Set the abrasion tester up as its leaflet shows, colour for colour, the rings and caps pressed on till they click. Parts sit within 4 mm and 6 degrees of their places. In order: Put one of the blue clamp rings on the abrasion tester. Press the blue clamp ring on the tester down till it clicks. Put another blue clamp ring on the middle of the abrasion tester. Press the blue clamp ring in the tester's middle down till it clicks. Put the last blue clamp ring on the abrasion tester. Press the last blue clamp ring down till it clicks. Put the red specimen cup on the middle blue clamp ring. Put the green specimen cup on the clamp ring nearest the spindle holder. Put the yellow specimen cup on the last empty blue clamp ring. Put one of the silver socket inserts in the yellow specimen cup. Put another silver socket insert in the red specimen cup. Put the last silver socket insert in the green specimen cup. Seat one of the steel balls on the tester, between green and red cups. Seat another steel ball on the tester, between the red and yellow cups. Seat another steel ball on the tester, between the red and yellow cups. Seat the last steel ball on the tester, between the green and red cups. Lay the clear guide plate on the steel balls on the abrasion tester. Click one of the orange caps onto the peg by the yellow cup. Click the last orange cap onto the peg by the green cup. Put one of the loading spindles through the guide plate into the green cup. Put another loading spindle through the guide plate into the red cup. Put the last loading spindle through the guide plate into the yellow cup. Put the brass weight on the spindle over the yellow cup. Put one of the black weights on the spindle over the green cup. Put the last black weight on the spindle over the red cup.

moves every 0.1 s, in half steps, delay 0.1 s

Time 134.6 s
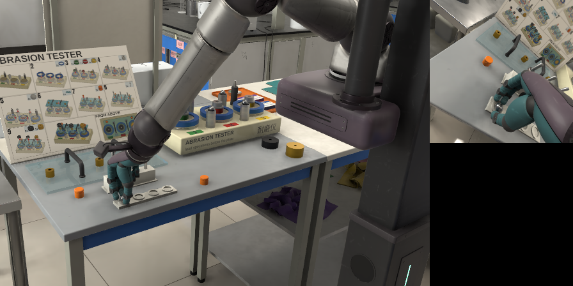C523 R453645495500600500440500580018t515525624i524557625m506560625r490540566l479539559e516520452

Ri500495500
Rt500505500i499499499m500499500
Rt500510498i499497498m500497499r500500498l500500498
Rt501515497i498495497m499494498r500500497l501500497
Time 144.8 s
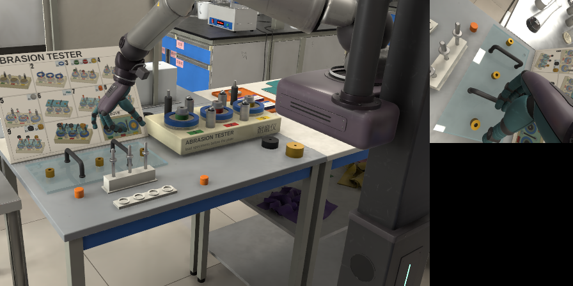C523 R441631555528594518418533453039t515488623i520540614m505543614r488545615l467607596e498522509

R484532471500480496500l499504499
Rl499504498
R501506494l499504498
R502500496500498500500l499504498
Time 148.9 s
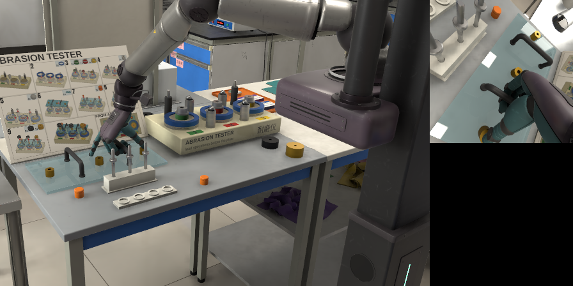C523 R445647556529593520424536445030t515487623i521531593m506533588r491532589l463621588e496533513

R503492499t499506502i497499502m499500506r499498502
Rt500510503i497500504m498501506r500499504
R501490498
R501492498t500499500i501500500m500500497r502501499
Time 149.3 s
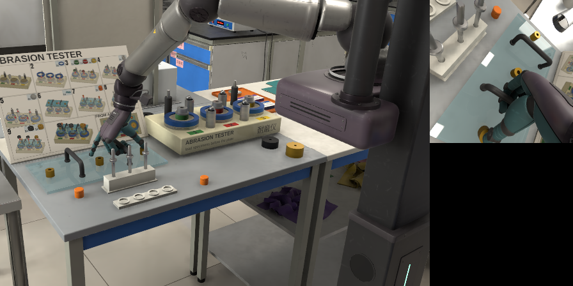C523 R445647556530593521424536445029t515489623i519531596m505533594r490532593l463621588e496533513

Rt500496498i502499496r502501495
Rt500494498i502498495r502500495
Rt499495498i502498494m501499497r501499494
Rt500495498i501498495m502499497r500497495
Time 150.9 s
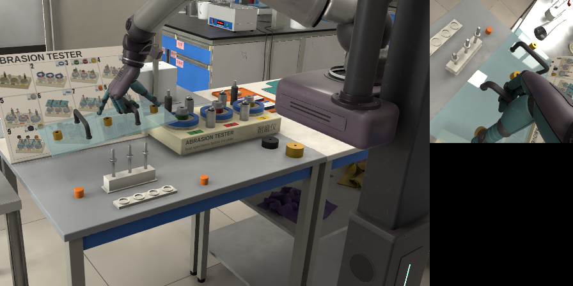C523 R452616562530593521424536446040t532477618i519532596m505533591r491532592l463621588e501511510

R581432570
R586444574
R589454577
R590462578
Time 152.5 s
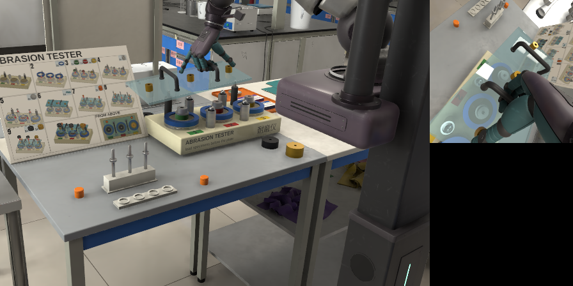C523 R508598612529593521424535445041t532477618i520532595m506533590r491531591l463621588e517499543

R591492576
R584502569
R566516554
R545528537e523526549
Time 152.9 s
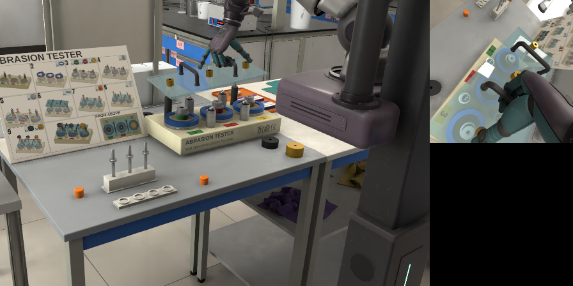C523 R521598623529593521424536445041t532477618i520532595m506533590r491531591l463621588e522502553

R524528519e514522534
R511520509e508514521
R506506502e506506511
Re504502506
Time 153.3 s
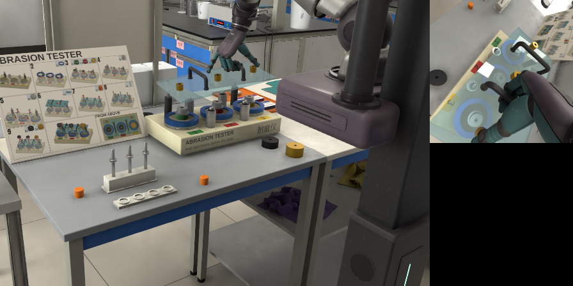C523 R525602627529593521424535445041t532477618i520532595m506533590r491531591l463621588e523505557

hold
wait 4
R502498496
hold
hold
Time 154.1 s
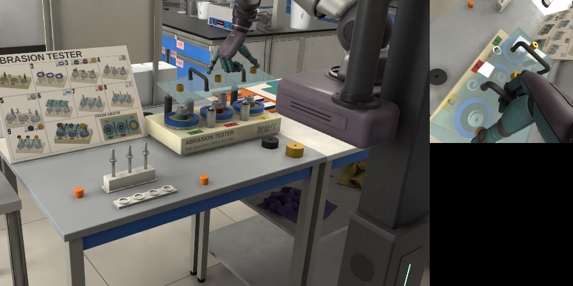C523 R526603627529593521424536445041t532477618i520532595m506533590r491531591l463621588e523505557

hold
R503496499
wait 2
R503504499494494508500
R501512498488490512500
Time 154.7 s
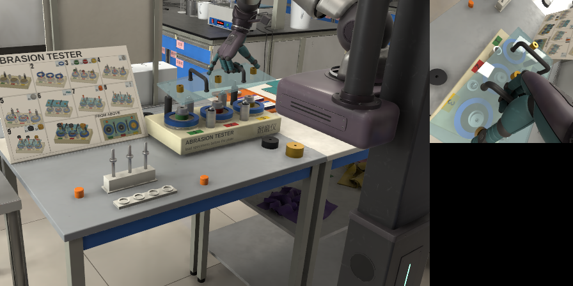C523 R526603627529593521424536445041t532477618i520532595m506533590r491531591l463621588e523505557

R501520498485484515500
R501522498485482515500
R501516498488486512500
hold
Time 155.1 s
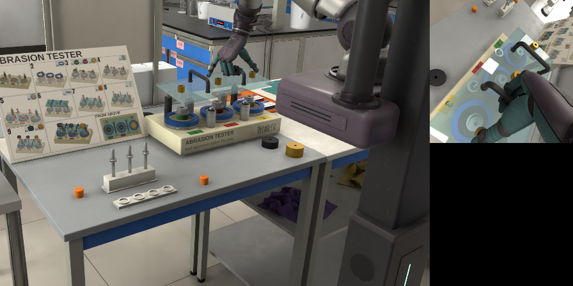C523 R525607627522596516427528438041t532477618i520532595m506533590r491531591l463621588e526509562

hold
hold
hold
hold
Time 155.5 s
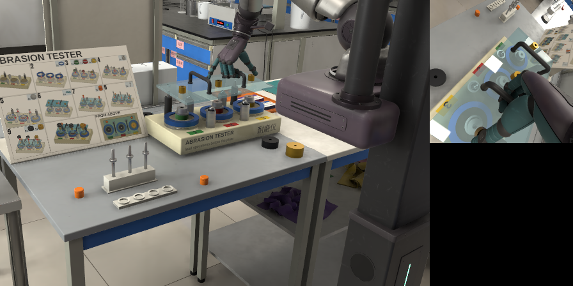C523 R525608627520597515428525435041t532477618i520532595m506533590r491531591l463621588e527509563

R502498501492500503500
R502498501487498501500
R502500501
R503498499490498502500
R501496498
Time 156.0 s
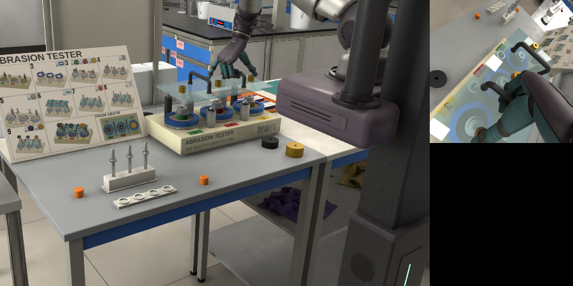C523 R525608627521597511429523434041t532477618i520532595m506533590r491531591l463621588e527511565

hold
hold
hold
R501500498
R502504496
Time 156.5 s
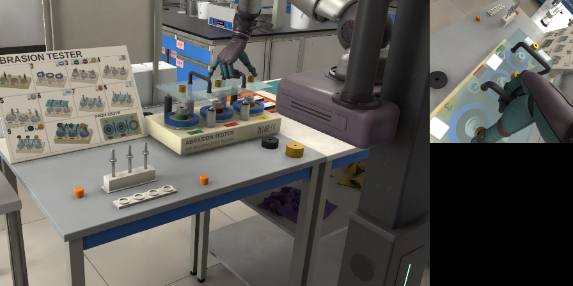C523 R525609627521597510429522433041t532477618i520532595m506533590r491531591l463621588e528512566

R502506496
R502506496
R501504498
R501504498
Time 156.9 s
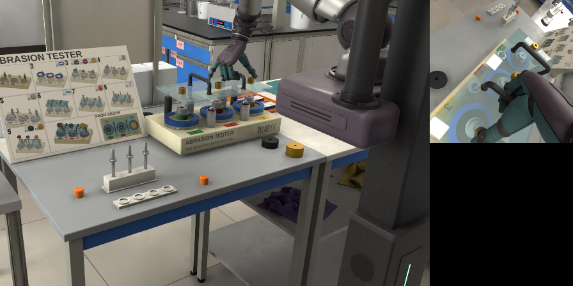C523 R525610627521597510429522433041t532477618i520532595m506533590r491531591l463621588e527513566

hold
hold
hold
hold
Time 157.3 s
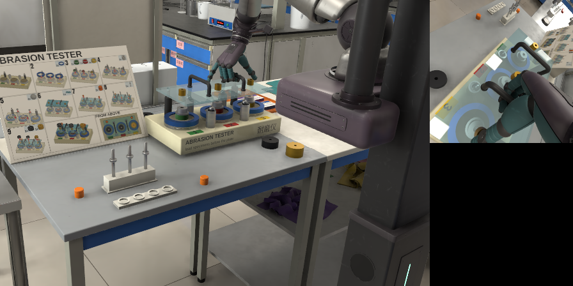C523 R525611627521597510429522433041t532477618i520532595m506533590r491531591l463621588e527514566

R503502497
R503508497
R503514497
R503516499
R501516498
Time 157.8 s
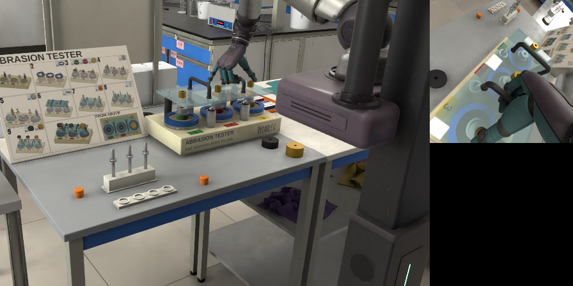C523 R525614627521597510429522433041t532477618i520532595m506533590r491531591l463621588e527515567

R501514498
R501510498
R503506499
R503502499
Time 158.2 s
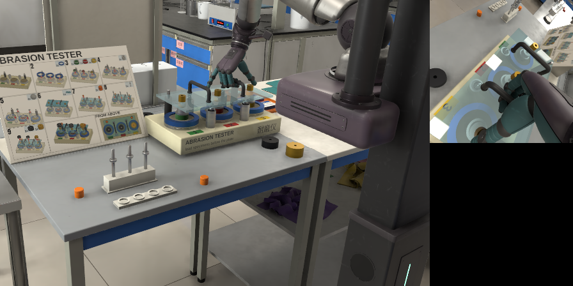C523 R525616627521597510429522433040t532477618i520532595m506533590r491531591l463621588e527516567

hold
hold
Ri500500501m500501503r499502502
Rt489504502i500502506m500506510r499509511
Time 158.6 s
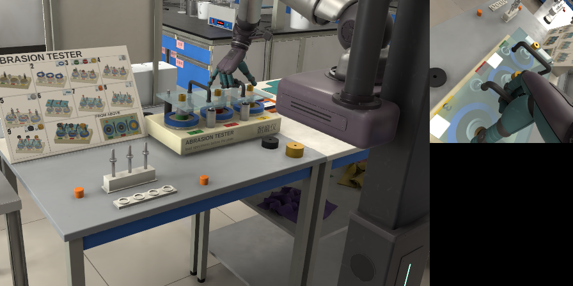C523 R525616627521597510429522433040t533477618i520531594m506533589r491531590l463621588e527517567

Rt485508504i501503507m500508512r499509511
Rt487512505i501503506m499509511r498510511
Rt492517506i500503505m499504507r499505507
Rt493520507i500502505m500500505r499501505
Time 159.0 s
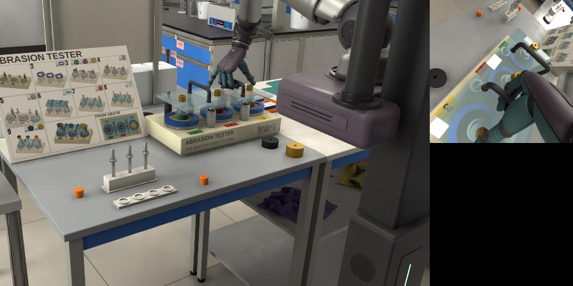C523 R525616627521597510428522434045t526479620i520536604m505542604r489542605l463621588e527516567

Rt493517505i499499503m500499503r500499503
R499506497497498503500t493512504i499497502m500499504r500500503
Rt492510502m500501505r500501504
Rt493507501i499497501m500501505r500502504
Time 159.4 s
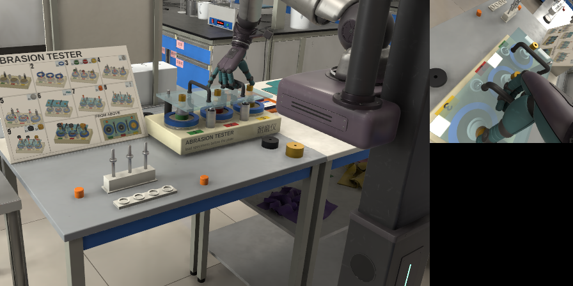C523 R525615627521597510429522434042t525482621i520536609m505541610r489542610l463621588e527516567

Ri500499502m500502505r500502504
Rt497508503i500501504m499502505r500503504
Rt500510504i500505505
Rt499510504i500509507m500501502
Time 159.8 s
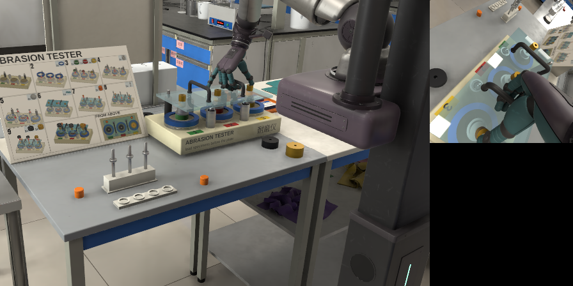C523 R525615627521597510429522433044t525481620i520538614m504544616r489545615l463621588e527516567

Rt491497499i500507504
R503512497500500500500t486497498i500502502
Rt484499497i501499499
Rt486506500
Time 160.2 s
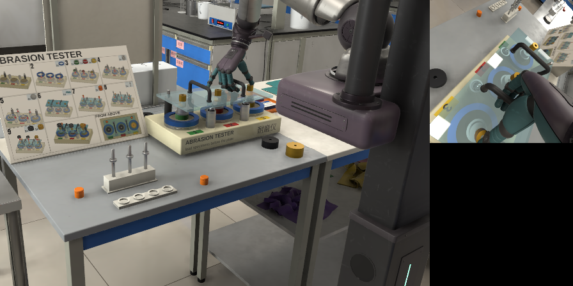C523 R525616627522597510429523434053t517476618i520543618m505544617r489546615l463621588e527516567

Rt494514505
R500504500497498503500t497516506
hold
hold
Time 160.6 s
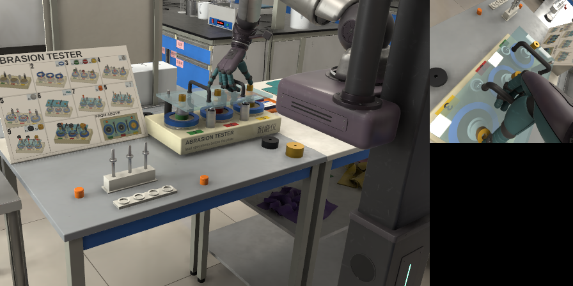C523 R525616627522597511429524434048t516481620i521543617m505544617r489546615l463621588e527516567

hold
R499508493504504500500
R495506491512512497500
R492502488518516495500
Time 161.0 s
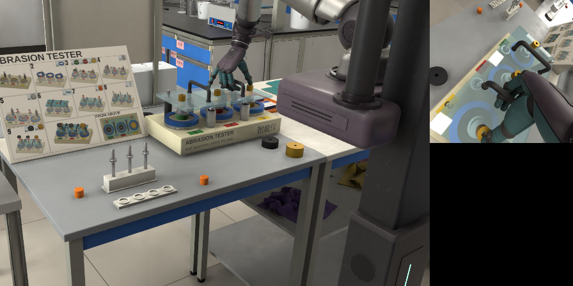C523 R525615628524596514428527436043t516485622i521543617m505544617r489546615l463621588e526515565

R490500487520518493500
R487498484515514496500
R484496482
R480492481
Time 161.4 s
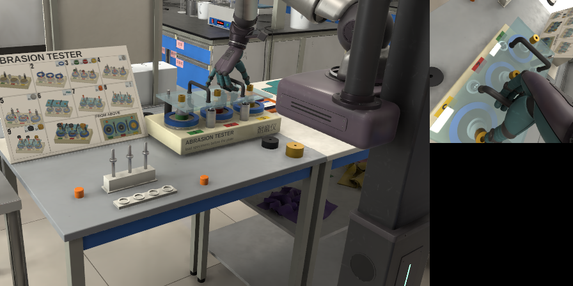C523 R523615626528594520424535445037t512491623i521543617m505544617r489546615l463621588e521512559

R477486482
R481476483m500501500r500501501
R484470487500500500500i500500501m500501501
R491464490m500501501r499502501
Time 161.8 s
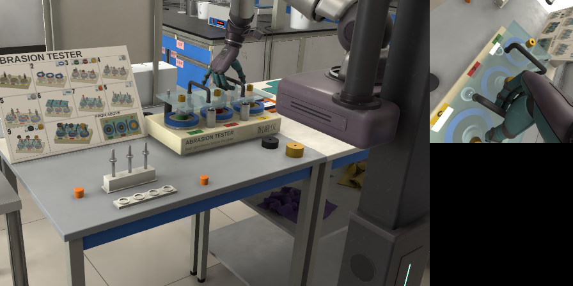C523 R520612623528594520424535445036t512493623i521543617m505545617r489546616l463621588e520509556

R496460494m500501501
R501456498e508474491
R503452499
R503446499
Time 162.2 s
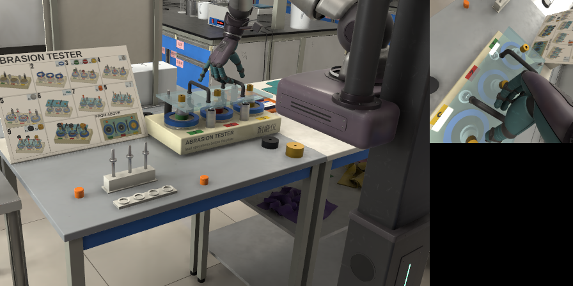C523 R519606623529594520424535445037t512493623i521543618m505546618r488548616l463621588e521505554

R503440499
R503452499
hold
hold
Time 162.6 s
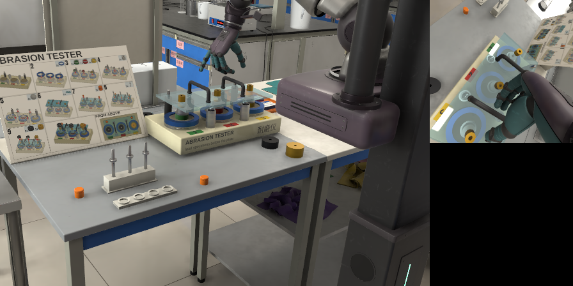C523 R519599623528594520424535445037t512493623i521543618m505546618r488548616l463621588e522501552

hold
hold
Rt501507503i501518506m500517506r502491488l503481513
Rt503505501i503546509m501548508r502488460l511440512
Rt503494499i502552507m501553506r502495454l515422481
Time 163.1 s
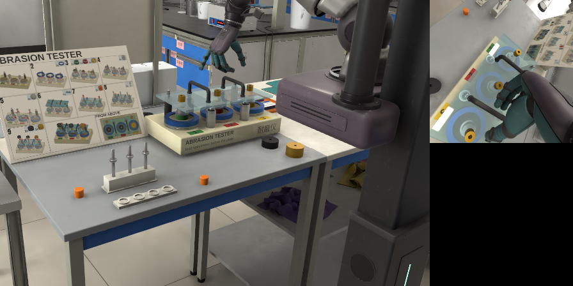C523 R519598623529594520424535445044t513495625i521553622m505556622r489541608l465609598e522501552

Ri501541500m501540501l511443457
Ri501521496m501519498
Ri501509497r500501497
hold
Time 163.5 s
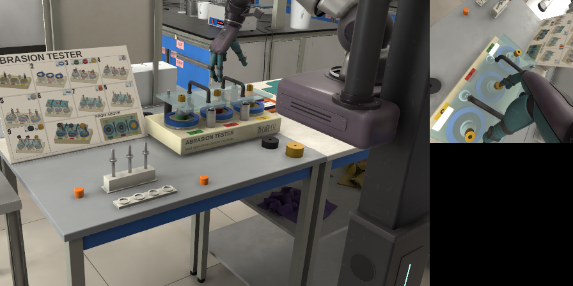C523 R519598623529594520424535445096t515488623i524603625m506605625r490540568l478539562e522501552

Ri500501500l501500499
hold
R502496496t500505501i500491501m500493500
R499480482499498502500t500512501i500485501m500487500
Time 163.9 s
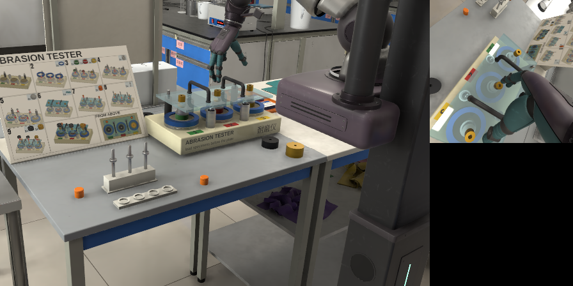C523 R519598623529594520424535445096t515488623i524606624m506606625r490540567l479539560e522501552

R495468461497496503500t500514501i500487500m500487500
R490476428493492506500t500513500i500488500m500487500
R484498395492490508500t500512500i500488500m500488500
R481520372492490509500t500513500i500487500m500488500
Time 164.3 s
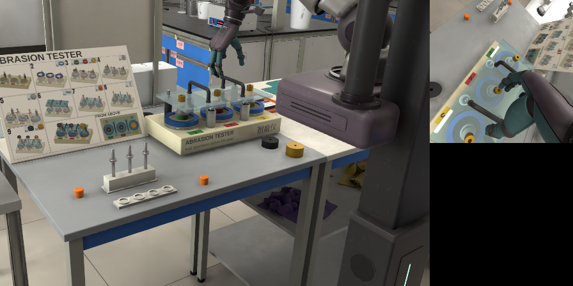C523 R518595616526595519425533443069t515504624i524587625m506589625r490540566l479539560e522496546

R478532360492490509500t500512500i500495500m500488500
R477538355490488509500t500504500i500495500m500495500
R477540355489488510500t500503500m500496500
R479540356489488510500t500499500i500499500m500500501
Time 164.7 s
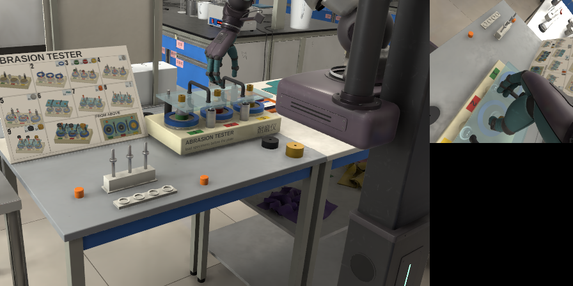C523 R514600595521596516427526437047t515515624i524577625m506577625r490540566l479539560e520490536

R479540356489488510500t500508499i499497499m500496499r500500499l500501499
R479538356490488509500t500503500i500499500m500499500
R478540353490488509500t500508499i500495500m500496499l500500499
R477540355489490510500t500498501i500501501m500501501l500499500
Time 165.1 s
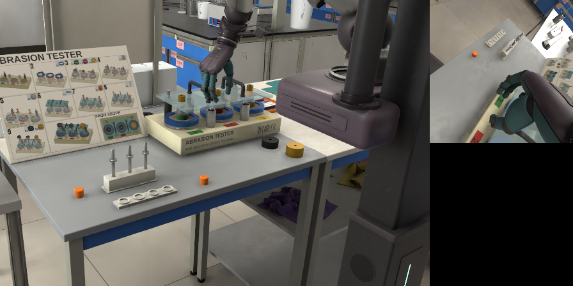C523 R509606573515598512430519431040t515520624i524575625m506575625r490540566l479539559e520486528

R477540355489490510500t500498500
R478542358489490510500
R480546359489488510500
R482560366492488509500
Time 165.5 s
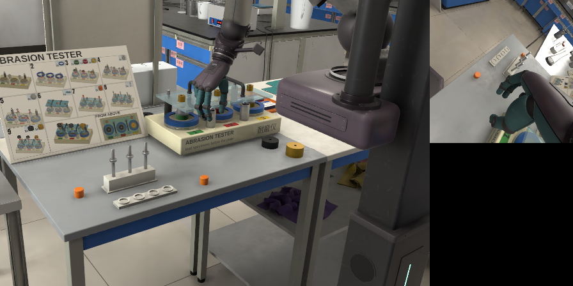C523 R505613551509599507433511427042t515519624i523575626m506575626r491540566l479539559e519485522

R483574377492488509500
R488588401492490509500
R493594425492490509500
R498590454492492508500
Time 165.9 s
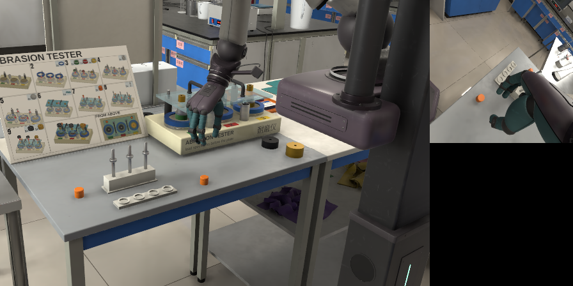C523 R502623534504600504437506423042t515519624i523575626m506576626r491540566l479539559e515490521

R501576472493494506500
R501552487496496505500
hold
hold
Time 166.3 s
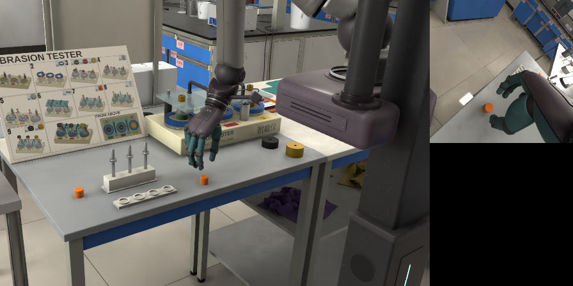C523 R501636528501600500440501420042t515518624i523575626m506576626r491540566l479539559e509501525

hold
hold
hold
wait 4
R502516501t500505501i500494500m500494500e489520500
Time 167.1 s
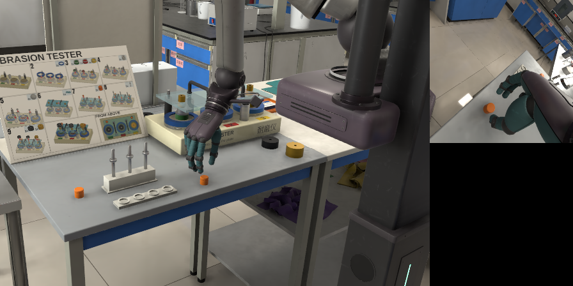C523 R501637528500600500440500420042t515518624i523575626m506576626r491540566l479539559e508502526

R502532501
R502546501t500505500i500494500m500494500
R503546499t500506500i500493500m500494500
R503540499t500506500i500493500m500494500
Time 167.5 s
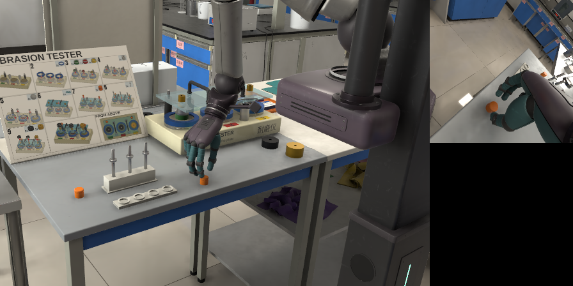C523 R501642528501600500440500420030t515524625i523569626m506569626r491540566l479539559e506506527

R504528500i500493500m500494500
R503516499t500505500i500493500m500494500
Rt499505500i500493500m500494500
Rt500501499i500498499m500494499
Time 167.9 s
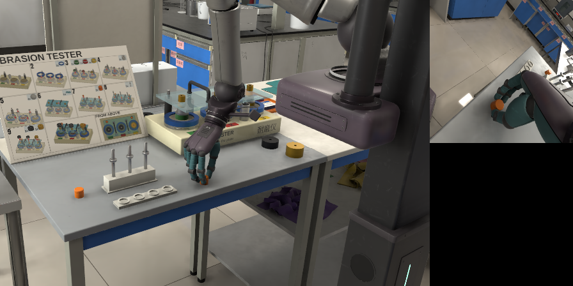C523 R501646528500600500440500420016t515529625i524560626m506561626r491540566l479539559e504511528

Rt500506498i500496498m500498498
Rt501516495i499492497m500495497r500501498l500501498
Rt502524492i498489496m499492496r500500497l501500497
Rt503525492i497488496m499490496l501500497
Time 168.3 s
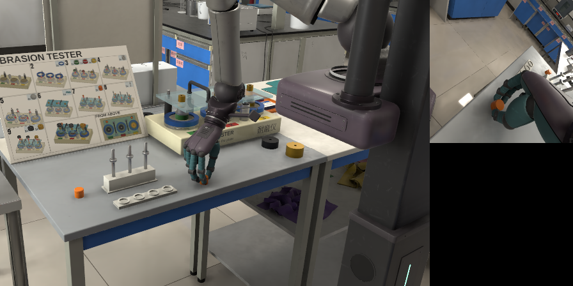C523 R501647528500600500440500420014t515530624i524559625m506560625r491541564l479539558e504511528

Rt503523492m499489495r499500497l501501497
R503496499499502502500r499500497l500500497
R504482502499504502500i498487495r500500497l500500498
R504462502500506500500r500501497l500500498
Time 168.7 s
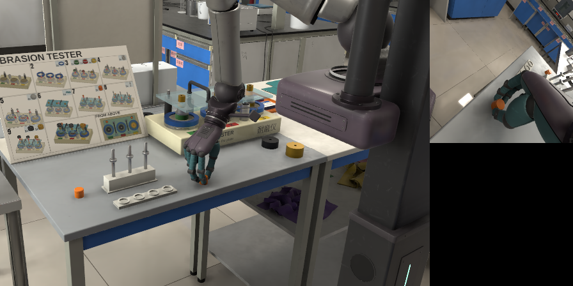C523 R501646528500600500440500420013t515532624i523559626m506560625r490540560l479539554e505511529

R503432508500514500500
R506406516500522500500
R509388534500530500500r500501498l500501498e556396485
R516380555500536500500e566394487
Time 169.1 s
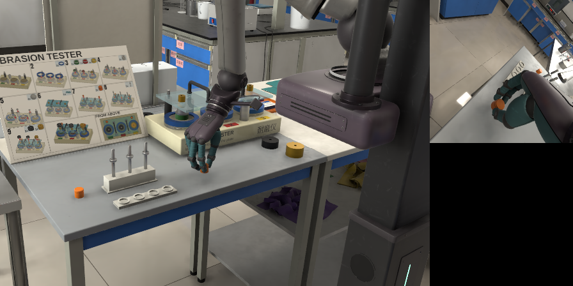C523 R501634530500600500432500426013t515532624i524559626m506560625r490541558l479540553e510499527

R518384580500538500500
R523396599500540500500r499501499l500501499
R526412618500540500500
R528428627500542500500
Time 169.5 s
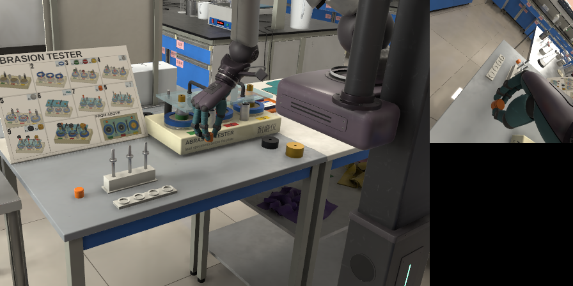C523 R503619541500600500420500440013t515532624i524559626m506560625r490542556l478541551e518488527

R530444637500542500500
R530456642500542500500
R532464644500540500500
R533468645500540500500
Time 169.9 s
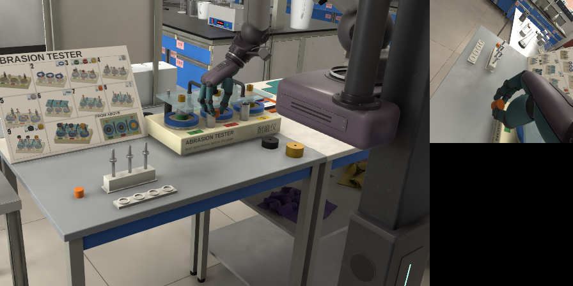C523 R508610565500600500408500462013t515532624i524559626m506560625r489542556l478541551e526483534

R533470645500540500500
R533470647500540500500e509518550
R531470646500540500500
R531470646502540501500
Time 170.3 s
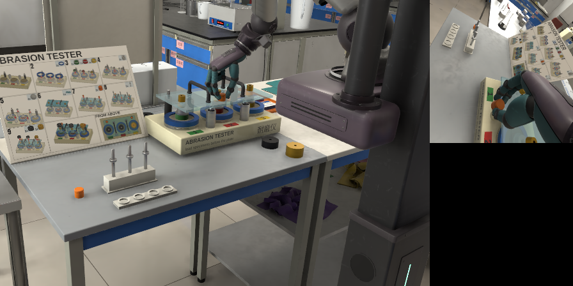C523 R513605587500600499402500482013t515532624i524559626m506560625r489542556l478541551e528486542

R533470647502542501500
R533470645502542501500
R533470645500542500500
R532470644500540500500
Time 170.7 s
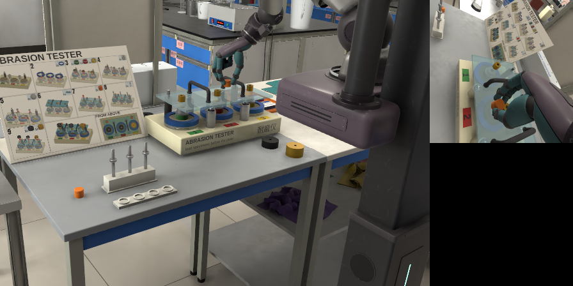C523 R517601610500600499400500504013t515532624i524559626m506560625r489542556l478541551e531489551

R531470646502540501500
R531472646503540499500
R532478644503540499500
R529490639502540501500
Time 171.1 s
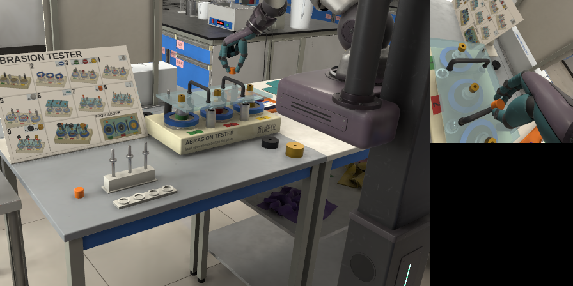C523 R522597633500600499403500525013t515532624i524559626m506560625r489542556l478541551e533495559

R528514623502538501500
R523538599502534501500
R515556565502528501500
R508560536502522501500
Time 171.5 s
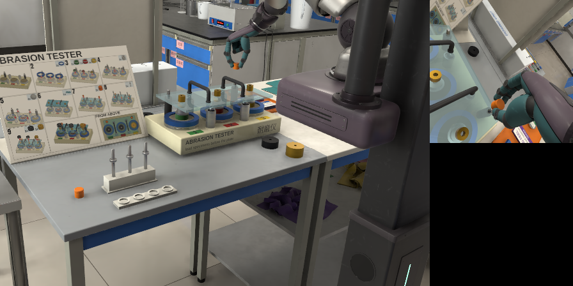C523 R526600650500600499410500543013t515532624i524559626m506560625r489542556l478541551e535504568

R504544517
hold
R502510501
R501502498500502500500
